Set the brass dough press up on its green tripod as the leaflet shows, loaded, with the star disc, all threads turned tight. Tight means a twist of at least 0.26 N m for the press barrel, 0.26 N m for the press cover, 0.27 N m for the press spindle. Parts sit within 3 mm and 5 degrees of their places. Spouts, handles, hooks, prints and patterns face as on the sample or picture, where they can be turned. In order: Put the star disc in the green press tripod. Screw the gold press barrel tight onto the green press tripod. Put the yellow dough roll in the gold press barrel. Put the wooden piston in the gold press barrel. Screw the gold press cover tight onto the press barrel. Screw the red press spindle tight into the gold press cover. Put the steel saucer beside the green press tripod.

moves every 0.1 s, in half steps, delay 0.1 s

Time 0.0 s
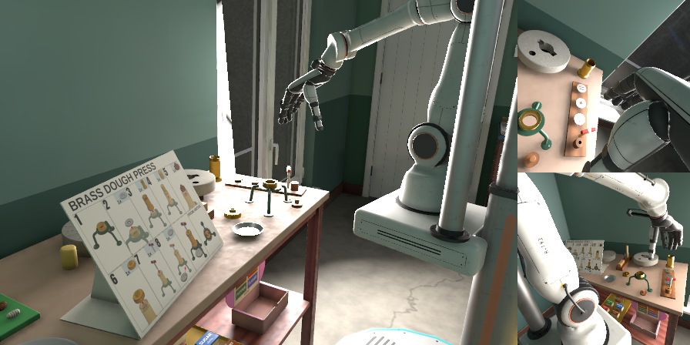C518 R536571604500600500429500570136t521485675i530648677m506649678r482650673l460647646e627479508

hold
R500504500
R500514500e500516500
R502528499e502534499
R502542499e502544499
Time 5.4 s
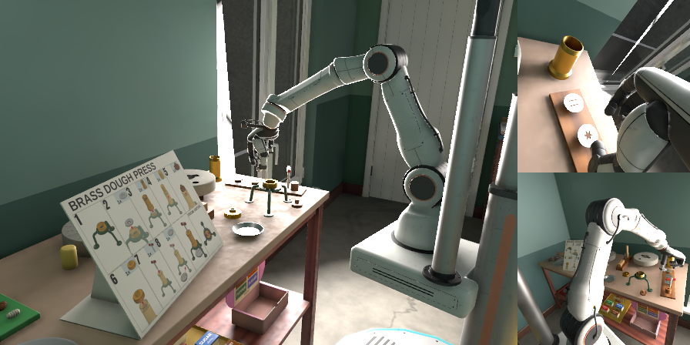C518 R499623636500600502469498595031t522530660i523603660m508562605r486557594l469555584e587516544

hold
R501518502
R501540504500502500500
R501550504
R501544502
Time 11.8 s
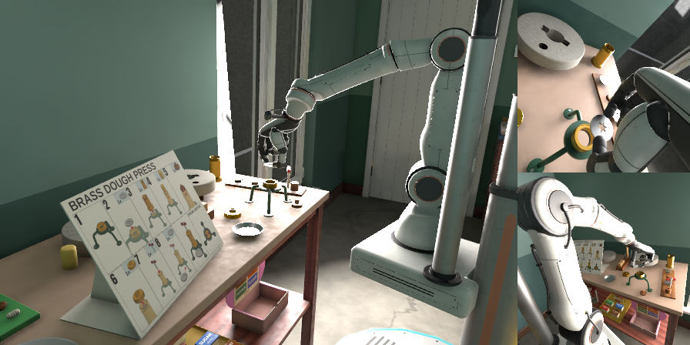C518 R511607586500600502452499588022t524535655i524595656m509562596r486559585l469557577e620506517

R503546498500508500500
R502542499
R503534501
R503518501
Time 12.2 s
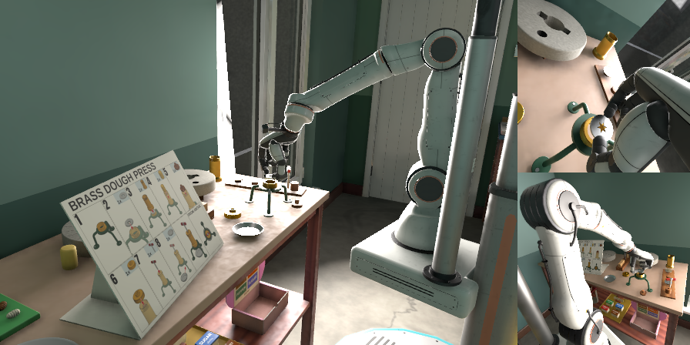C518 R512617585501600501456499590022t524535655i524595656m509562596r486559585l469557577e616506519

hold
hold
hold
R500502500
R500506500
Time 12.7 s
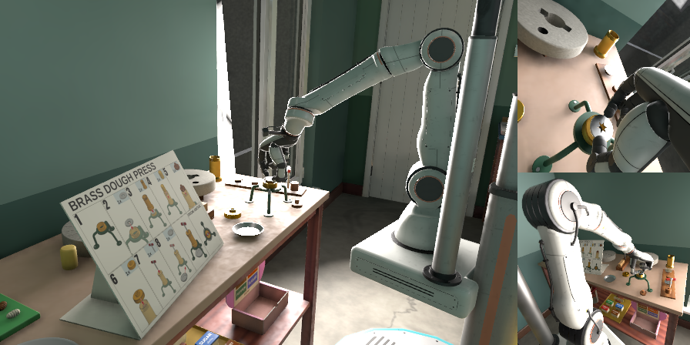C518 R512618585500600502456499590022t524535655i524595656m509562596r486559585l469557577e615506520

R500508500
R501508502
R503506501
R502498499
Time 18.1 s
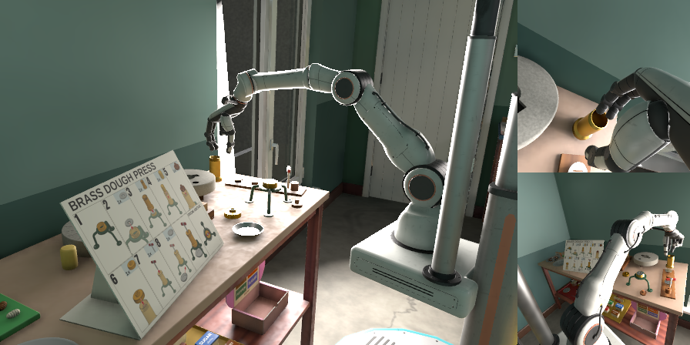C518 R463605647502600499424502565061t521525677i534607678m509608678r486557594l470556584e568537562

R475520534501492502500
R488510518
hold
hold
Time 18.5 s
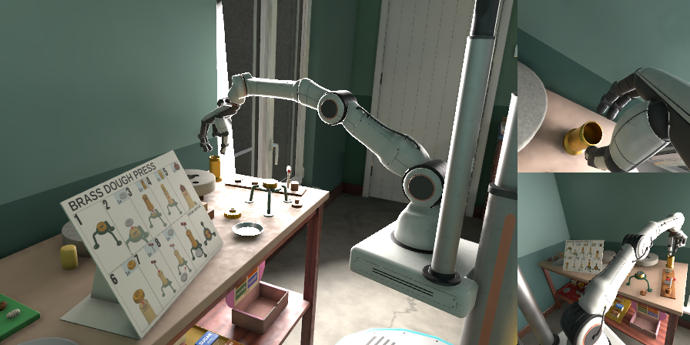C518 R457609655502600499421502561061t521525677i534607678m509608678r486557594l469556585e561552570

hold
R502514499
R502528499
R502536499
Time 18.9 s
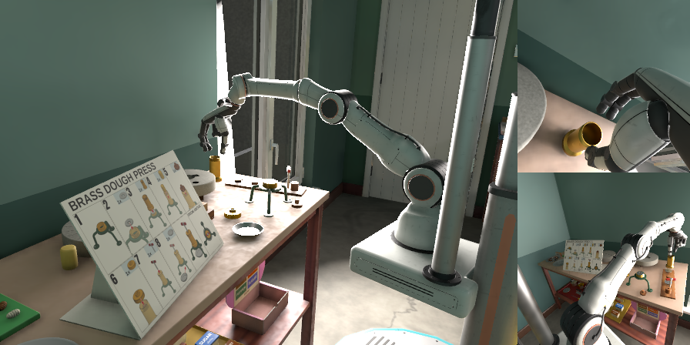C518 R457609655501600499421501561061t521525677i534607678m509608678r486557594l469556585e562551570

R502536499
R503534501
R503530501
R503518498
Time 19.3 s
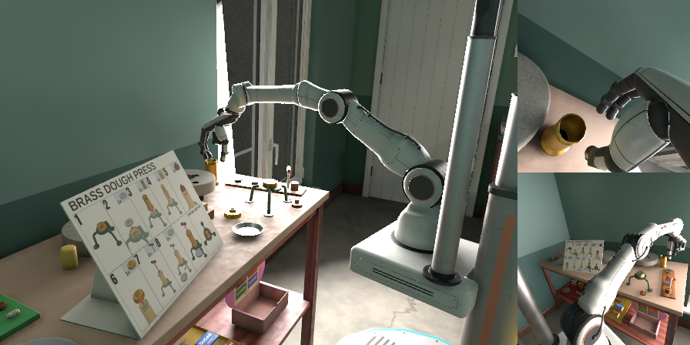C518 R456618655501600499421502561061t521525677i534607678m509608678r486557594l469556585e562551570

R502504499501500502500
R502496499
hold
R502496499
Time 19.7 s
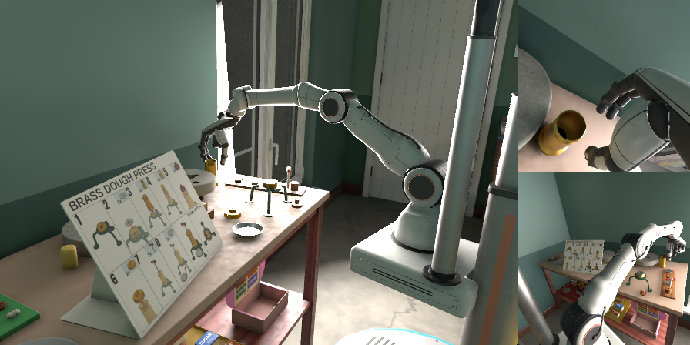C518 R457620655501600500421501561061t521525677i534607678m509608678r486557594l469556585e562550569

R502476499
R502454499
R503440501
R504446499
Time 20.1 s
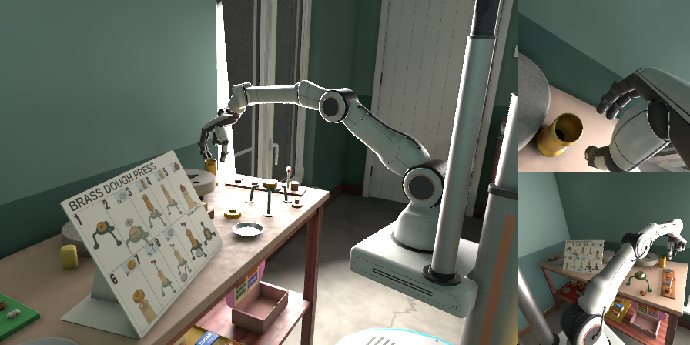C518 R456615655501600500421501561061t521525677i534607678m509608678r486557594l469556585e562550569

R503468498
R502488499
hold
hold
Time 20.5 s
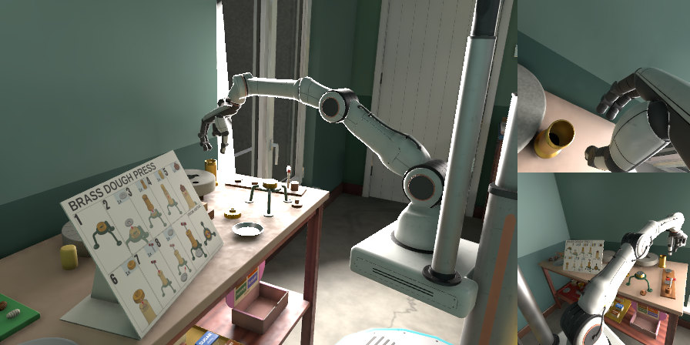C518 R456608655501600500421501561061t521525677i534607678m509608678r486557594l469556585e562550569

R503490483500498500500
R501484466500496500500
R494488448500494500500
R491498441500492500500
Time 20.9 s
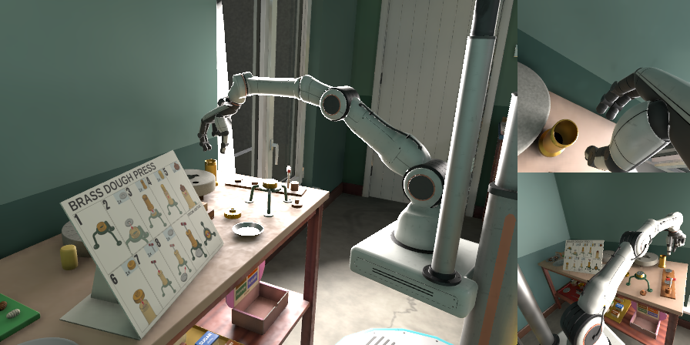C518 R456607652501600499420501560061t521525677i534607678m509608678r486557594l469556585e563547567

R490506446500494500500
R492506460500496500500
R494504477
hold
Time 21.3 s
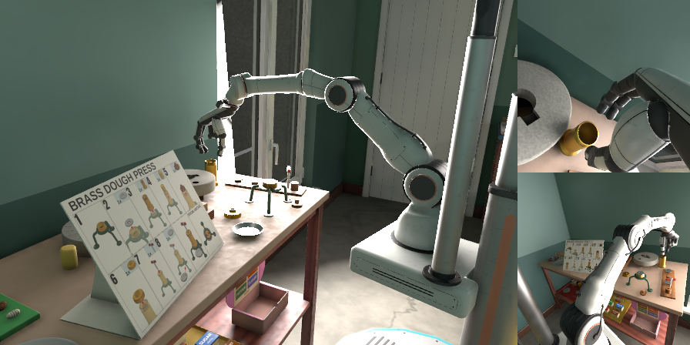C518 R454608641501600500417501556061t521525677i534607678m509608678r486557594l469556585e565540562

hold
hold
R503514501
R503528501
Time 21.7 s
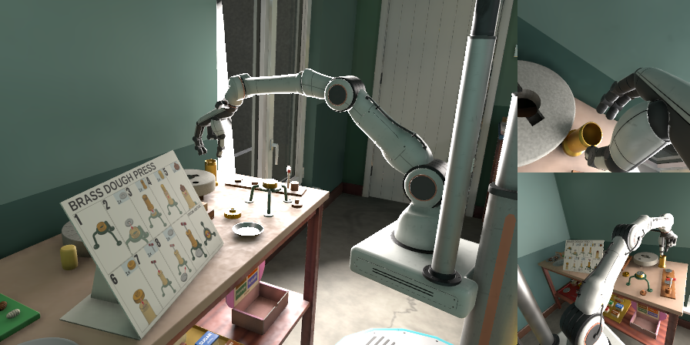C518 R454608640501600500417501556061t521525677i534607678m509608678r486557594l469556585e564540561

R504538499
R503536501
R503534501
R502532499
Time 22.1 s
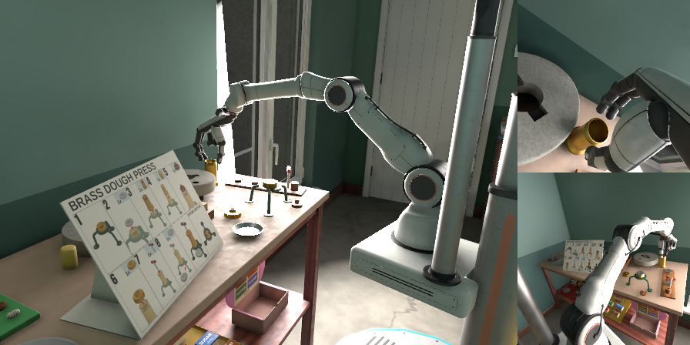C518 R454615640501600500417501556061t521525677i534607678m509608678r486557594l469556585e564541562

R502518499
hold
hold
hold
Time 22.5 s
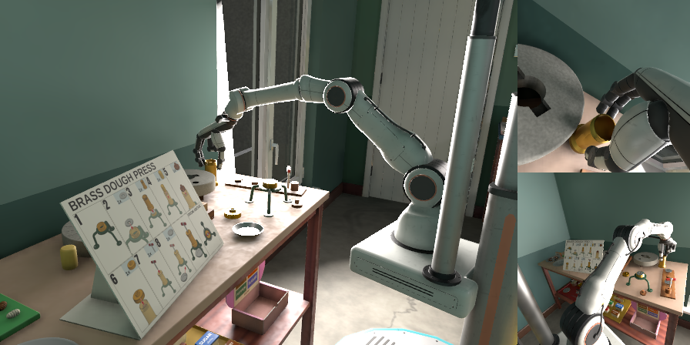C518 R454620640501600499417501556061t521525677i534607678m509608678r486557594l469556585e564541562

hold
Rt500505500i500495500m500496500
hold
Rm500496500
Rt500504500i500496500m500496500
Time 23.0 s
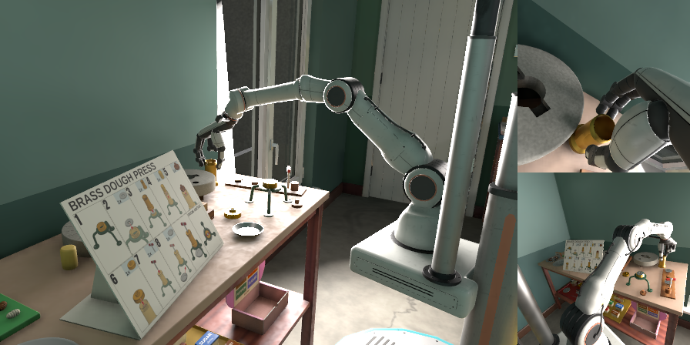C518 R454620640501600500417501556055t522528677i534604678m509605678r486557594l469556585e564541562

Rt500504500i500496500m500496500
Ri500496500m500496500
Rt500504500i500496500m500496500
Rt500504500i500496500m500496500
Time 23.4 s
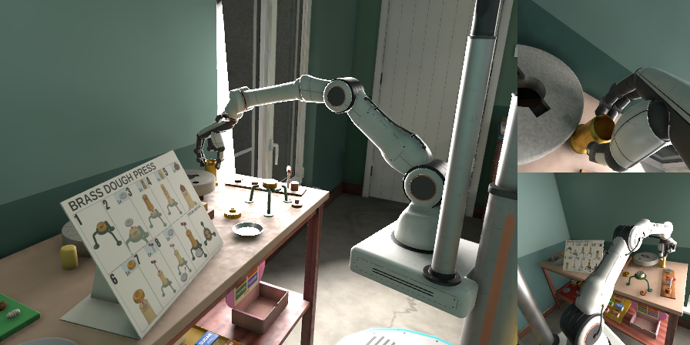C518 R454620640501600500417501556046t522532677i534599678m509601678r486557594l469556585e564541562

Rt500504500i500496500m500496500
Rt500501500i500499500m500501500
Rt501514497i499494498m500495498r500500498l501500498
Rt502528493i498487497m500488496r500500496l501501496
Rt503537488i498482495m499483494r500500496
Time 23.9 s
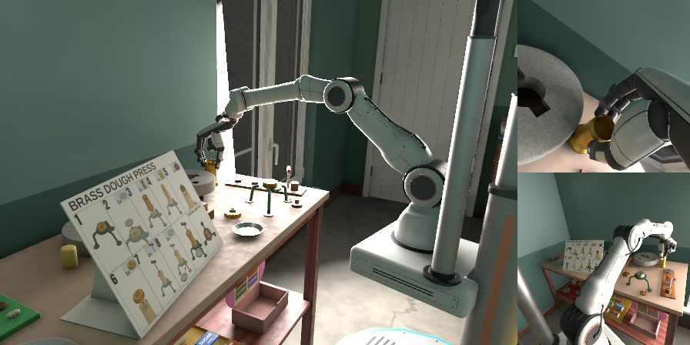C518 R454620640501600500417501556041t522535677i534597678m509598677r486557593l470556584e564541562

Rr500500496l501501496
R503492501t503537488i498481495m499483494r500500496l501501497
R503484501i497481495r500500496l501501497
R502470499r500501496l500501497
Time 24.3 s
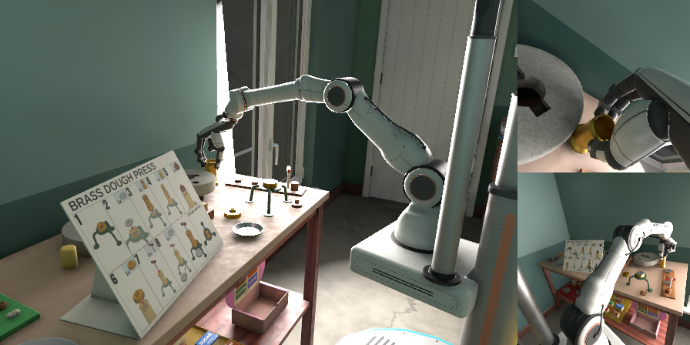C518 R454620640501600499417501556038t522537676i534596678m508597677r486557588l470557579e564541562

R502454499r500501496l500501497
R502444499
R503444501r500501496l500501497
R503454501
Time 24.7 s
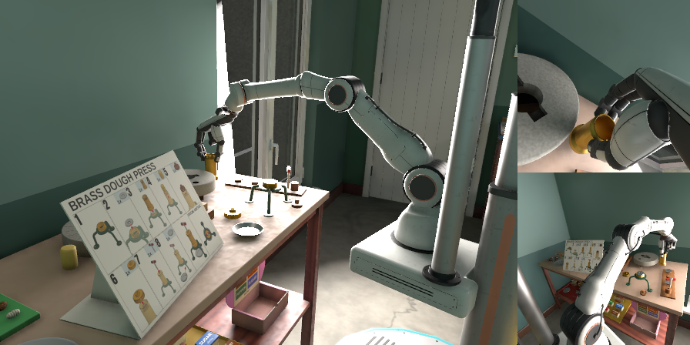C518 R454612640501600500417501556038t521536676i534596678m508597677r486558584l470558575e565540561

hold
Rr499502498l500501498
hold
R502492499
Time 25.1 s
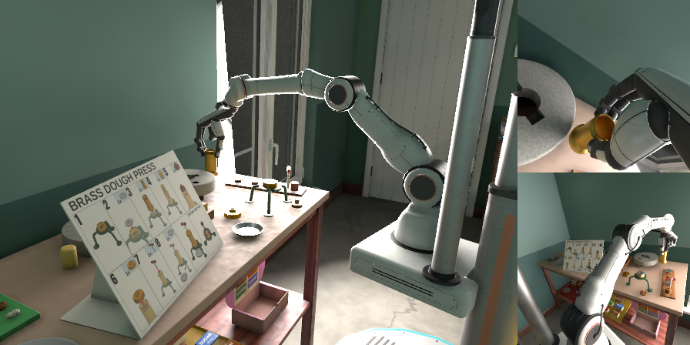C518 R454609640501600500417501556038t521537676i534596678m508597677r486559580l469560573e565540561

R514484493500498500500r500502499
R535474484500494500500
R559462470501492502500
R575458454499488503500
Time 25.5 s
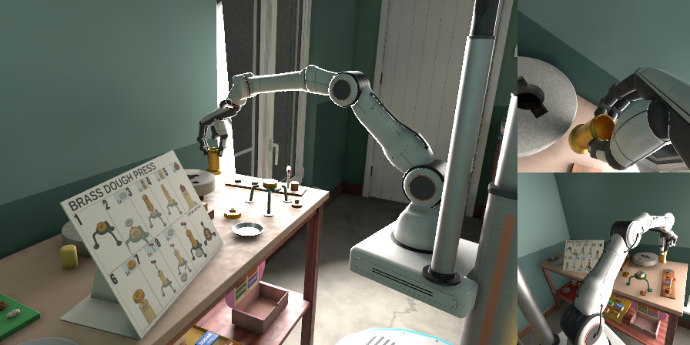C518 R458606638501600500416501554038t521537676i534596678m508597677r486561579l469560572e567536560

R580460439498486501500
R577462431499486498500
R573462426498486497500
R571458423498484497500
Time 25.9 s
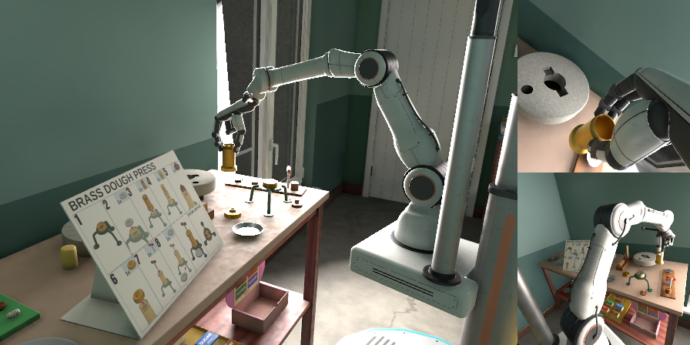C518 R475599625500600501411499545038t521537676i534596678m508597677r486561579l469560572e583520549

R568458423499484498500
R568460423496486498500
R568464423496486498500
R570470421496484498500
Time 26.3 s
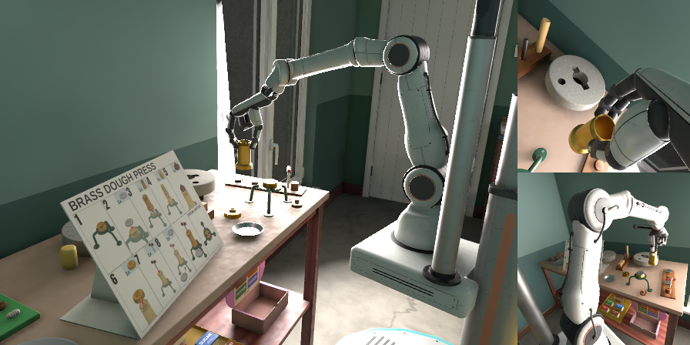C518 R490592609499600501407499536038t521537676i534596678m508597677r486561579l469560572e598511536

R572480420498484497500
R573492422498484497500
R566504429496486498500
R553510440496488498500
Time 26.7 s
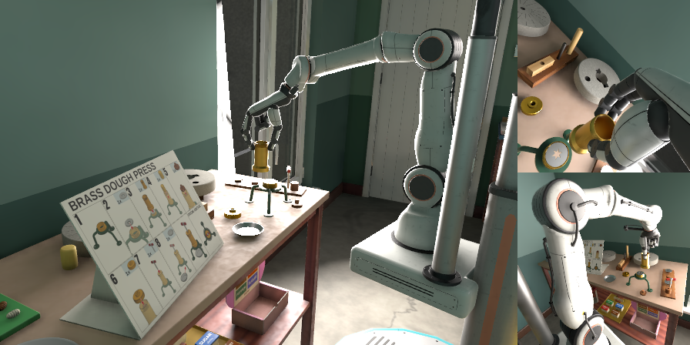C518 R505590592500600501403499525038t521536676i534596678m508597678r486561579l469560572e613507523

R535508459
hold
R503496498499498498500
hold
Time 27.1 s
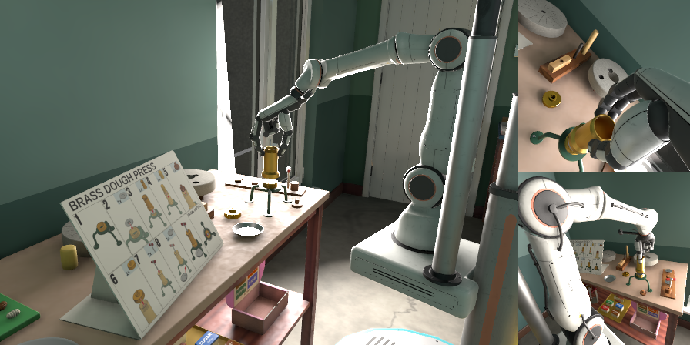C518 R511592585500600500402500521038t521536676i534596678m508597678r486561579l469560572e621506516

hold
hold
hold
R502496499
R502500499
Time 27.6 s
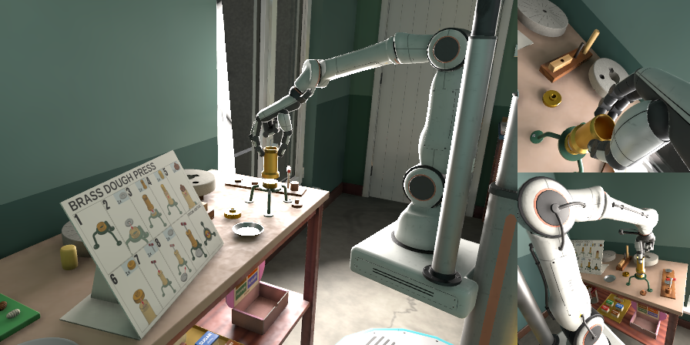C518 R511592585501600500402501520038t521536676i534596678m508597678r486561579l469560572e620506517

R503504498
R504504499
R503504501
R503504501
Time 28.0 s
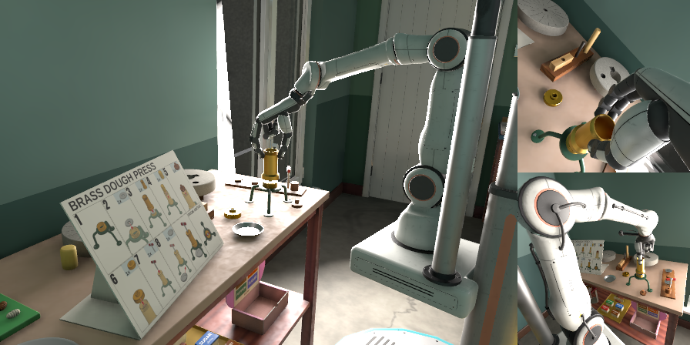C518 R511594585501600500402501520038t521536676i534596678m508597678r486561579l469560572e620506517

R503504498
R503504498
R502502499
R500502500
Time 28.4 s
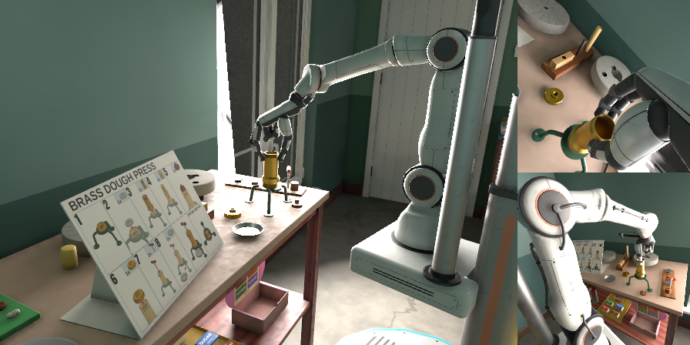C518 R511596585501600500402501520038t521536676i534596678m508597678r486561579l469560572e620506517

R503504501
R503504501
hold
R503494501
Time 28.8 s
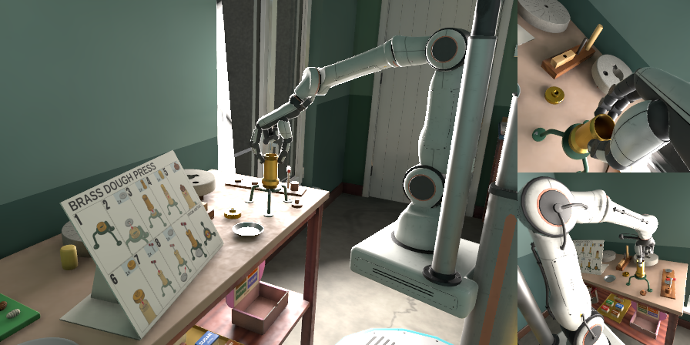C518 R511598585500600500402500520038t522536677i534596678m508597678r486561579l469560572e619506518

hold
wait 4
R503494501500516500500
R503494501500532500500
R502494499500538500500
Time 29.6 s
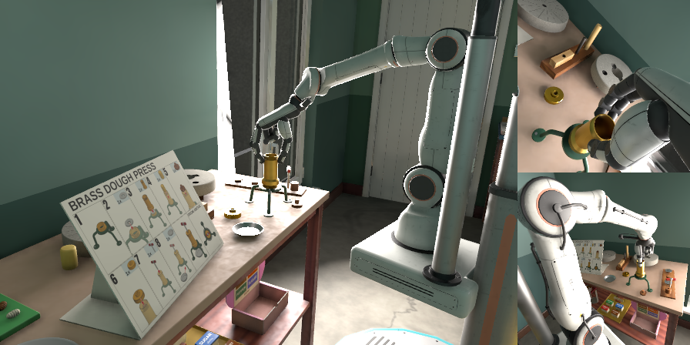C518 R511598585500600499403501525038t522537676i534596678m508597678r486561579l469560572e620506517

R503494501500538500500
R503494501502540499500
R502496499502538499500i497480494
R502496499502538499500
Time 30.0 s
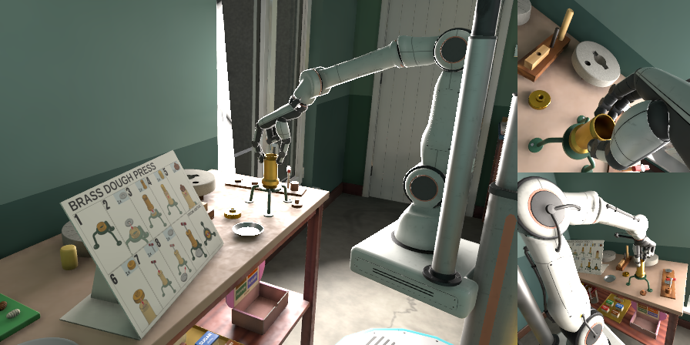C518 R511598585500600499414501552038t522537676i534596678m508597678r486561579l469560572e623506515

R503496501500536500500
R503496501500524500500
hold
hold
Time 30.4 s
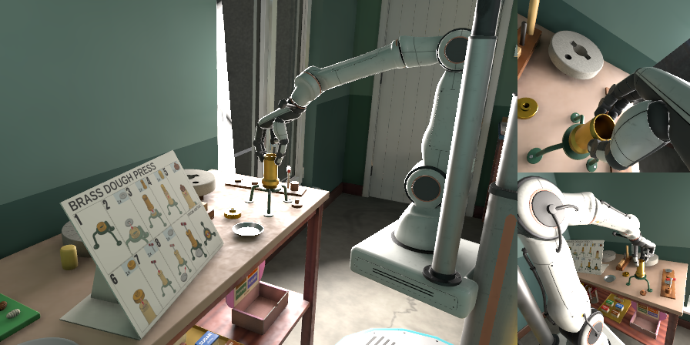C518 R511598585500600500430500571038t522537676i534596678m508597678r486561579l469560572e624507515

hold
R503500501500502500500t502519495i499490497m500491497
R503500501500506500500t499500500i500499500m500499500
R503500501500508500500t500499500i500501500m500501500
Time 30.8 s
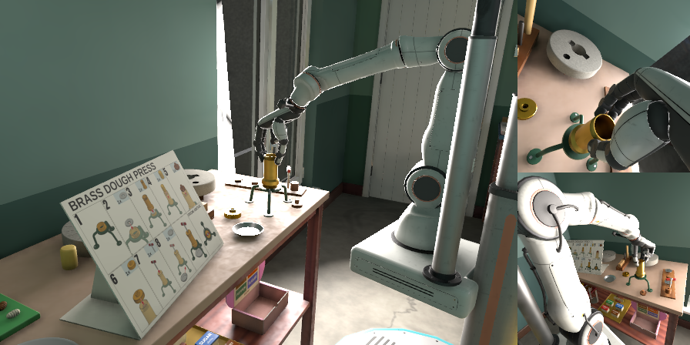C518 R511598585500600500430500571039t522536677i534596678m508597678r486561579l469560572e624506515

R501500502500508500500t500499500i500502500m500502500
R499496503t500499500i500502500m500502500
R497492507t500498500i500503500m500503500
R494488509499500498500t500492500i500508500m500508500r500498505l501498504
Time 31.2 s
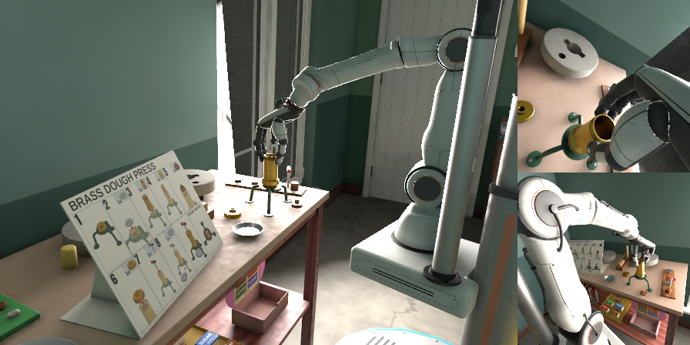C518 R511598585500600500434500575044t522533677i534598678m508599678r486561579l469560572e624506515

R490486509t500492499m500507500l500499505
R471490503500496500500r500497510l502495506
R453496495500494500500r500499506l501498507
R447500504500494500500r500500505l500499504
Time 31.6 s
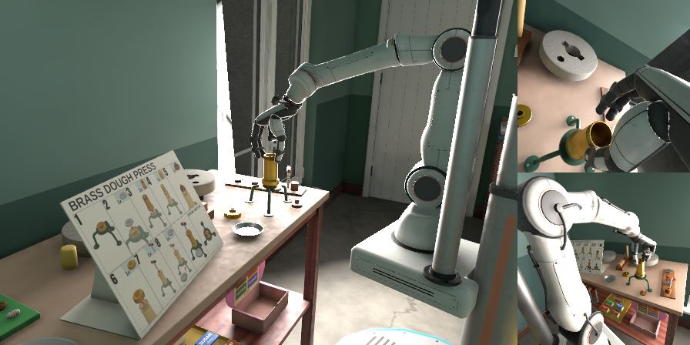C518 R508596586501600499433501574064t520521676i534606678m509606678r486559585l469558577e621506517

R452500522501494502500t501507500r500500503l500500504
R469500543501492502500t499509500r500500503
R490500553501492502500t496510500l501500502
R516500552501492502500t492507499r500499502l501500502
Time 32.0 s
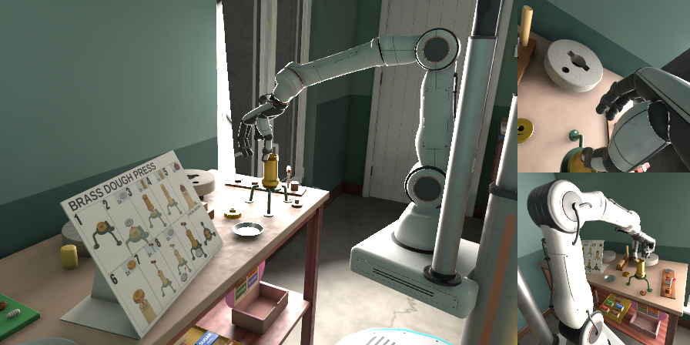C518 R497596590501600499430501571063t528522677i534606678m509607678r486558591l469556582e612507522

R536500543501490502500t488503499r500499502
R551502521501490502500t488496500
R558502500500492500500t492491501
R552502477500492500500t497489502
